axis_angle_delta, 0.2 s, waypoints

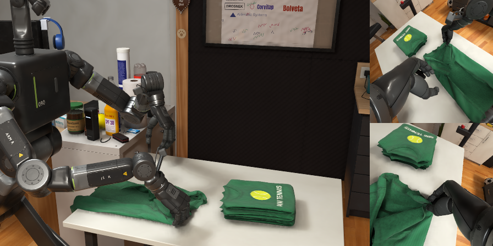R 597 -104 830, -13 32 -94, 99 -1 -14, 1, tips 14 36 126, 22 51 126, 2 52 127, -13 48 121, -28 50 110. L 442 88 983, -30 -17 -94, -93 26 26, 40, tips 15 -20 125, 21 -74 125, 4 -74 125, -13 -75 122, -28 -77 109. Base. Camera 982 -1191 1531, -30 90 -32, 95 32 0

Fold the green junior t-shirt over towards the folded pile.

right position: -0.1 0.0 0.0; rotation: -0.98 0.20 0.05 0.5; gripper: 0.0; thumb: 0.1 0.5 -0.1; index: -0.1 0.1 0.0; middle: 0.2 0.0 -0.1; ring: 0.0 0.5 0.0; little: 0.0 0.4 -0.1
left position: 0.0 0.0 0.0; gripper: 3.9; thumb: 0.0 0.0 0.0; ring: 0.0 0.0 0.0; little: 0.0 0.0 0.0
